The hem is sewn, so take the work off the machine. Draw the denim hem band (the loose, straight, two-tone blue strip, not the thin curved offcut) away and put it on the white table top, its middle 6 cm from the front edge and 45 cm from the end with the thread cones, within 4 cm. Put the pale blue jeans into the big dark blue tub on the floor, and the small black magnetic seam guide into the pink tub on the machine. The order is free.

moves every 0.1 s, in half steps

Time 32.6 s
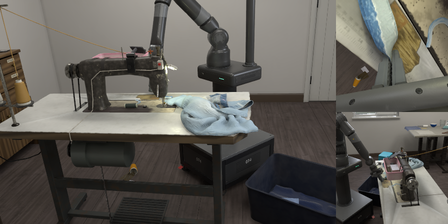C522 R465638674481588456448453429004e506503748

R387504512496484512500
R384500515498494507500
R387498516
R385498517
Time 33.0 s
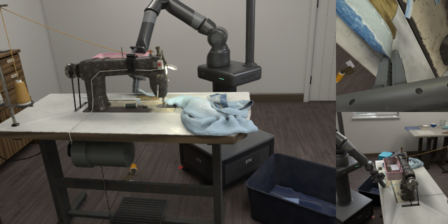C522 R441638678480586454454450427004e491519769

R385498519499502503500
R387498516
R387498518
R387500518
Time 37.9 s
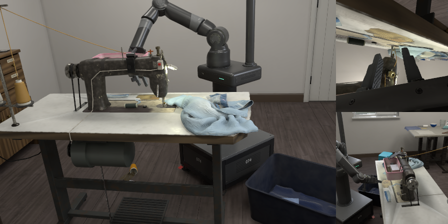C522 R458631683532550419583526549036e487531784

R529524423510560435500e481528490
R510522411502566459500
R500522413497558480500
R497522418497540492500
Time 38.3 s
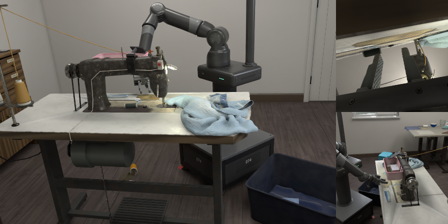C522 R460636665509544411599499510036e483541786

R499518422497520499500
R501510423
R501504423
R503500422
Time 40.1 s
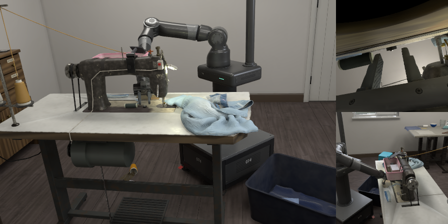C522 R461639629505544410600500505036e472561767

R502506459
R501510474
R501510487
R500506496
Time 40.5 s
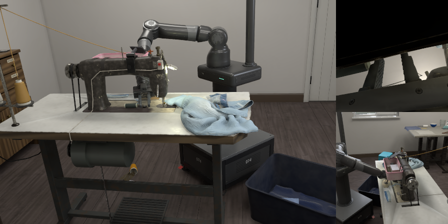C522 R461640623505543410600500505031e471564762

hold
hold
R500502500500500500497
hold
hold
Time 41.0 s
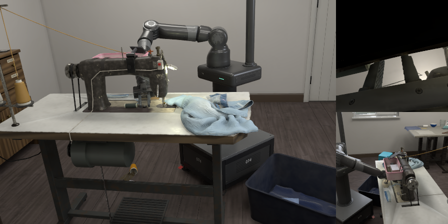C522 R461640624505543410600500505031e471564762

hold
R500502500502502499497
hold
R500502500500500500497
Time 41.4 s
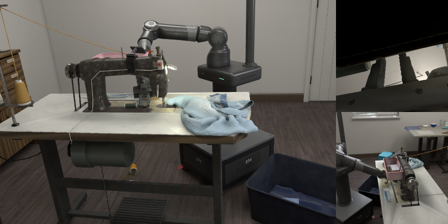C522 R461640623504544410600500504026e471565763

hold
R503502501500500500497
hold
hold
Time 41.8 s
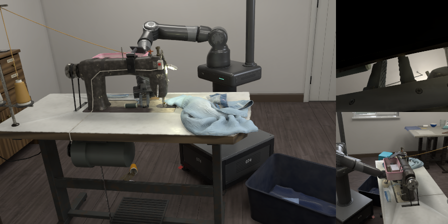C522 R461640623504543410600500504021e471566763

R500500500500500500500
hold
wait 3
R500500500500500500497
R500498500500500500496
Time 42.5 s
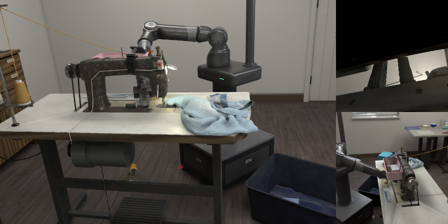C522 R461640623504543410600500504020e471566763

R500498500500500500508
hold
R500498500
R500494504500500500508
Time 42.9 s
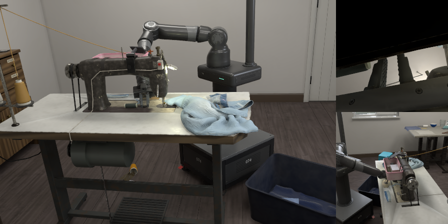C522 R461640623504543410600500504020e471566763

R499490515
R497490544
R495494572
R493496592
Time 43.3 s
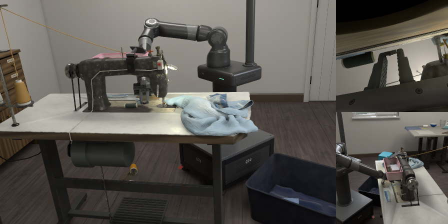C522 R461638634504543410600500504020e472562770

R495498596
R495498596
R494496594
R490490595
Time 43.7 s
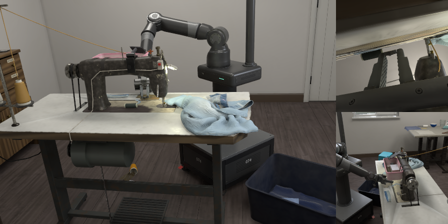C522 R460638654504543410600500504020e477555785

R484480595
R477462594
R467444591
R462428582503500501500
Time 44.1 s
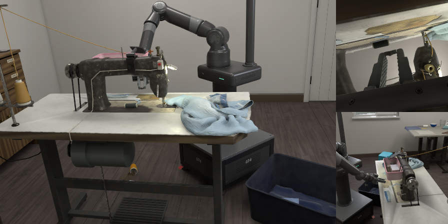C522 R455629674504543410600500504020e486539793

R459420575504500500500
R456412555511500500500
R452404539515502501500
R453398522520502501500
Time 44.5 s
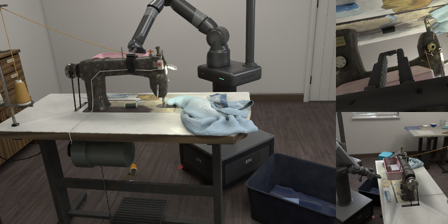C522 R446610685502551414600500503020e499516787

R450396514520502503500e560414437
R450396508522502502500e556430437
R450396510522502502500
R450396508522502502500
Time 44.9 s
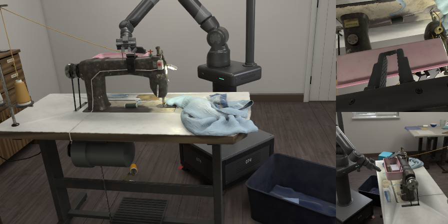C522 R435588688501564423600501502020e511500774

R448400502525504504500
R446420480536506504500
R443442455544506505500
R444468435549506505500
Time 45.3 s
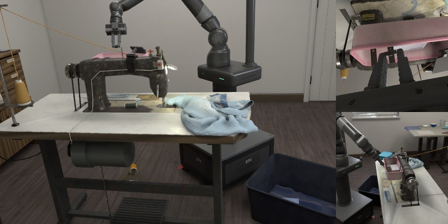C522 R424573683497582443600503499020e514496758

R448488429549508505500
R462498437541506506500
R475502456527504505500
R485502478514502503500
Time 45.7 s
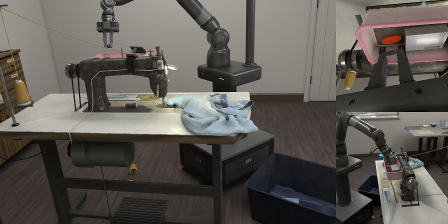C522 R416572672493594466600506496020e509501740

hold
hold
hold
R495514493498494501500
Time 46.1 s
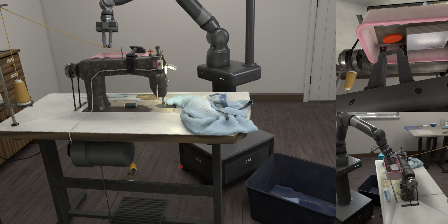C522 R416572672492594467600507497020e508502738

R487528488498488505500
R478548480496480508500
R474556475495476510500e461534504
R477560477496482508500
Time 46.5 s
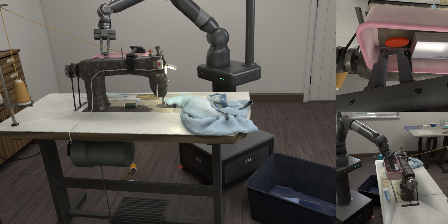C522 R411582667492593463599512511020e502507738

R483550483496490506500
R491544486
R493538492
R495528493
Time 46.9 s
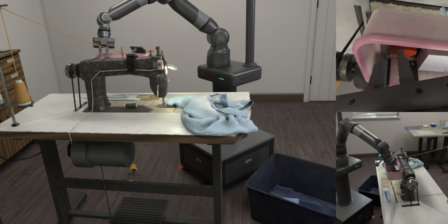C522 R409591665492592462598514513020e498512737

R499520496500500500510
R499508498501500502508
R500502500
hold
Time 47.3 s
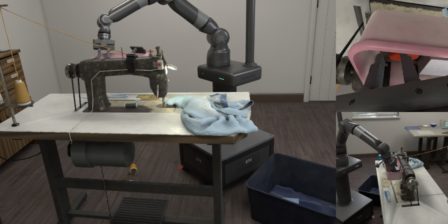C522 R409593664491592462598515513030e497512737

hold
hold
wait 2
R501486504
R505468507
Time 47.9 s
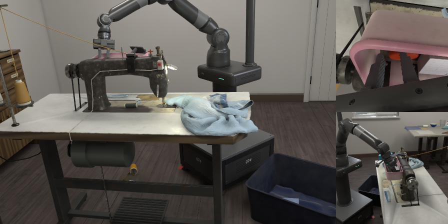C522 R409591665491592462598515513028e498512737

R508440510
R514422514
R530414523502496499500
R551418534503490501500
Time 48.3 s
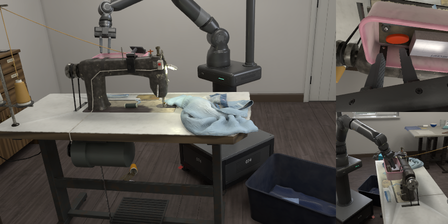C522 R414576669492592462598515515028e504506739

R576430544504484505500
R596446552507476508504e589428546
R615460541510464511500e596432541
R623470527511454513510
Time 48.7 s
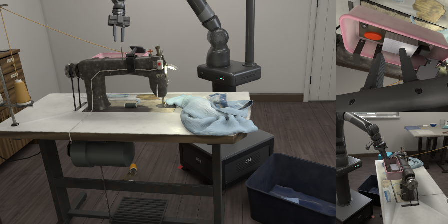C522 R435565677492594466591520535028e521491747

R628480506511442517500
R629490493511434519515
R630496484511428519500
R629498480513428519507
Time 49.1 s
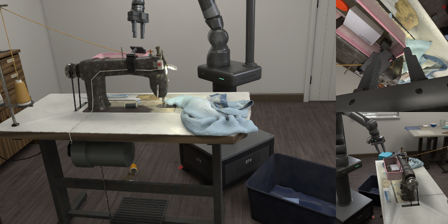C522 R461563676494595470561527574048e542482749

R628500472513428519500
R627502462513426519507
R619506454512426515500
R615508443511426513508
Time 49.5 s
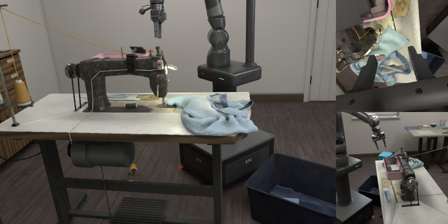C522 R487564667496597477511524596062e558478747

R610512434510428511500
R607514426512430510507
R604514423512430508500
R601516422512430508507e459510477
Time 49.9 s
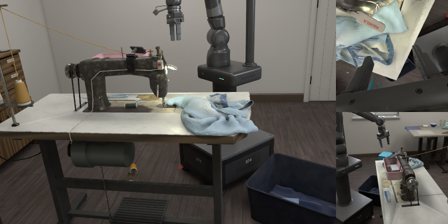C522 R509566651499599484460514591077e558479744

R596520420510432509500
R590528414510434509506
R581538406509436507500
R567548405508440505504
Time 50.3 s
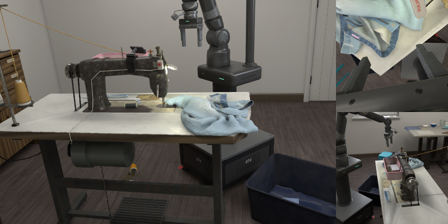C522 R526573632499600492422504563089e545483734

R553558402508446504500
R540566400505452502503
R527574400504456500500
R521576401503460501503e451582390
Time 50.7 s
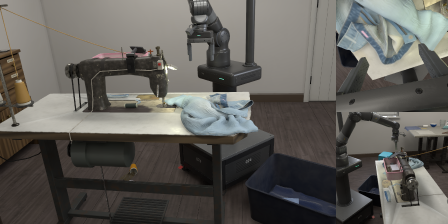C522 R534588611500600496405501532096e530496712

R516580398503464501500
R514580399503464501503
R513578402504464500500
R510574407502466499500
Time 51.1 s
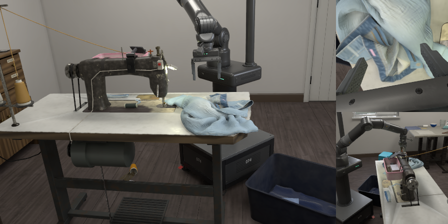C522 R537604590500600500400500506099e525516689

R507558427502474499500
R505538451500484500500
R502516476498492501500
hold
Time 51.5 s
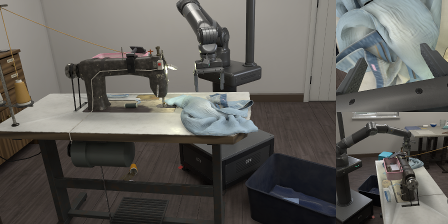C522 R538612581500600500400500495099e526528678

R497498499
hold
R500502500
R500512500
R499528498
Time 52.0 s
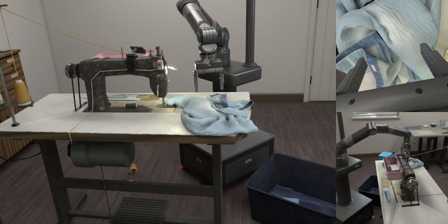C522 R538612581500600500400500495099e526528678

R500552496e493530486
R502572493
R500578496
R501572497
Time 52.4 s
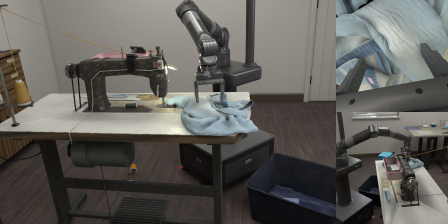C522 R538626580500600500400500495099e525535674

R500564500
R500556500
R500540500
R500526500
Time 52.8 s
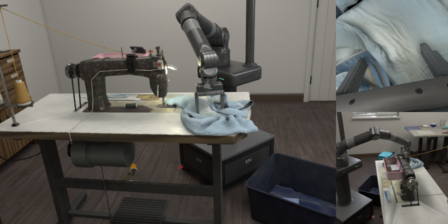C522 R538637580500600500400500495099e524540672

R500512500
hold
R500502500
R500502500500500500490
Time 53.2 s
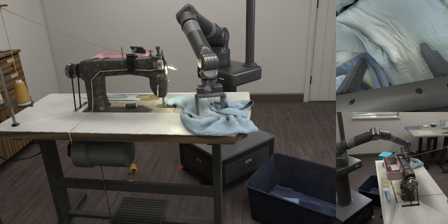C522 R538639580500600500400500495099e525540671

R500502500500500500490
R500500500502500499490
hold
hold
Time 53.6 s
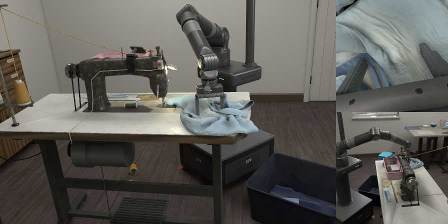C522 R538639580499600501400499495093e525541671

R500500500499500498490
R500500500499500498490
R500500500500500500490
R501500502500500500490
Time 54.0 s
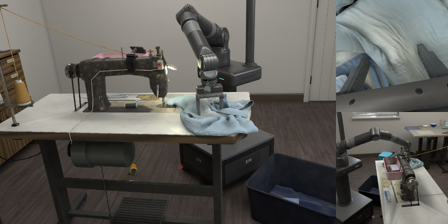C522 R538639580500600501400500495086e525541671

R500500500500500500490
R500500500500500500490
R502500499500500500490
R500498500500500500490
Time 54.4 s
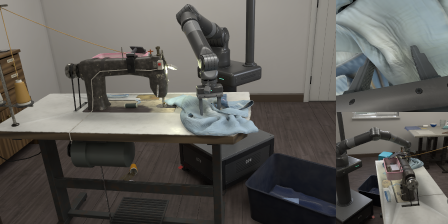C522 R538639580500600501400500495066e525541671

R500498500500500500490
R500500500500500500490
R500500500499500498490
R500500500499500498490
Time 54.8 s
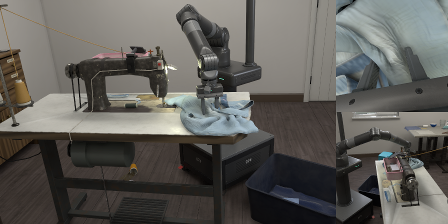C522 R538639580500600500400500495047e525541671

R500500500500500500490
R503500501500500500490
R500500500500500500490
R498500501500500500490
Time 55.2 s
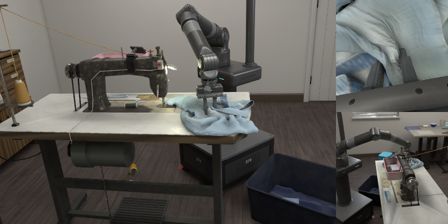C522 R538639580500600500400500495027e525541671

R500500500500500500490
R500500500500500500490
R500500500500500500491
R500500500500500500493
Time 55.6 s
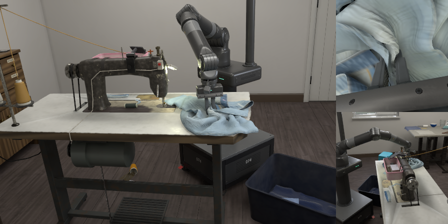C522 R538639580500600500400500495013e525541671

R500500500500500500494
R498502501500500500495
R498502501500500500495
R500502500500500500495
hold
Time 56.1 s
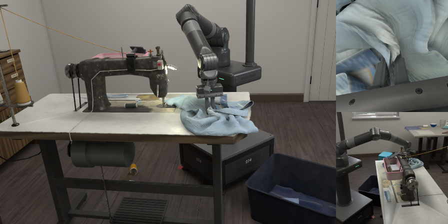C522 R538639580500600500400500495010e525541671

hold
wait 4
R501480502e494492507
R503454503e497478514
R508416504498498501500e504458522
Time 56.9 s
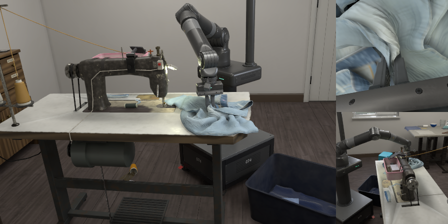C522 R538635580500600500400500495009e524539672

R515388505e512444526
R515366505500498500500e515438529
R515364507500496500500e517444528
R514364508
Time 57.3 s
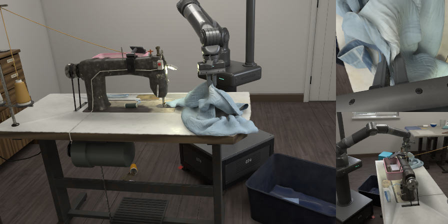C522 R541610581500600499400500493009e527527678

R515364507500496500500
R525366510500496500500
R538372516500494500500
R556384526500490500500e527454528
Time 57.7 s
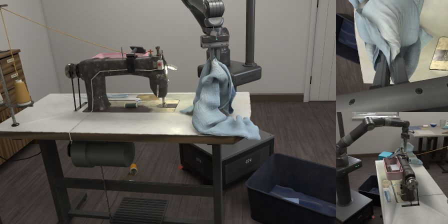C522 R546583583500600498401499490009e533516684

R573398537500488500500
R594420546500486500500
R606442551499486498500
R616466553499484498500
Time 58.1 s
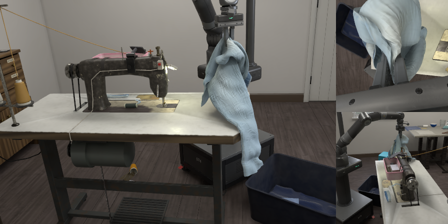C522 R565566592500600498402499481009e540506691

R619482556499484498500e529466528
R619494558500482500500e527472522
R618498559500482500500e530476519
R619504558499484498500e535478515
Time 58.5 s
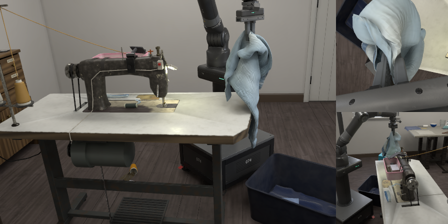C522 R589565603500600497405499469009e546499696

R619510556499484498500e536482510
R616522555499484498500e535490502
R616532555499484498500e535494496
R611546553499484498500e534500488
